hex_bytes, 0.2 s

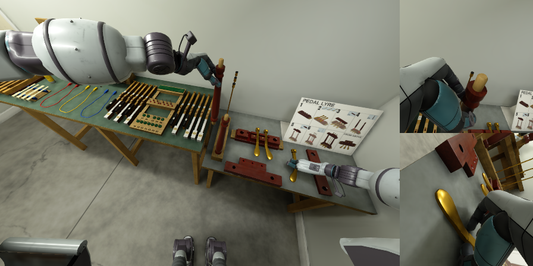R 593 786 327, 14 87 48, -93 -5 36, 16, tips 24 33 132, 26 83 135, 9 54 93. L 72 312 500, 73 68 -9, -11 -1 -99, 10, tips 22 -36 153, 23 -78 154, 9 -56 79. Base. Camera 789, 0 81 59, 100 0 0

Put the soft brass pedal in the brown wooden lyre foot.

803806800800800800E7A7FE8337FC7FE7C67FE800800800800800800800800800FFF800800800800800800800800800800800800
